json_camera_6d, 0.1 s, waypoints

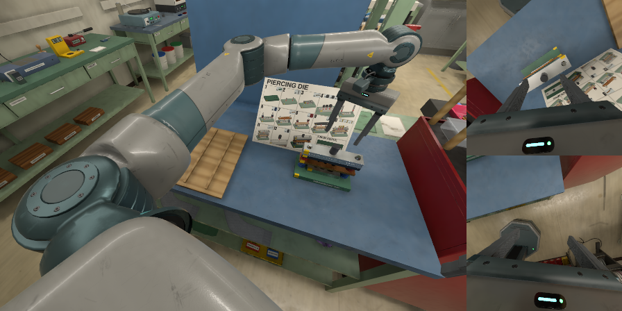R 467 255 313, 0 66 75, 74 50 -44, 128. L 364 -72 594, 1 66 75, -71 -52 47, 84. Base. Head 42 48. Camera 637, 0 -66 -75
{"right": {"position": [0.467, 0.255, 0.313], "rotation": [0.670, -0.556, 0.491, 0.742, 0.501, -0.445], "gripper": 0.128}, "left": {"position": [0.364, -0.072, 0.594], "rotation": [-0.700, 0.538, -0.470, -0.714, -0.521, 0.468], "gripper": 0.084}, "base": [0.000, 0.000, 0.000], "head": [0.734, 0.844]}

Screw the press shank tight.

{"right": {"position": [0.467, 0.254, 0.313], "rotation": [0.670, -0.557, 0.490, 0.742, 0.500, -0.446], "gripper": 0.128}, "left": {"position": [0.320, -0.081, 0.541], "rotation": [-0.696, 0.538, -0.475, -0.718, -0.518, 0.466], "gripper": 0.084}, "base": [0.000, 0.000, 0.001], "head": [0.734, 0.844]}
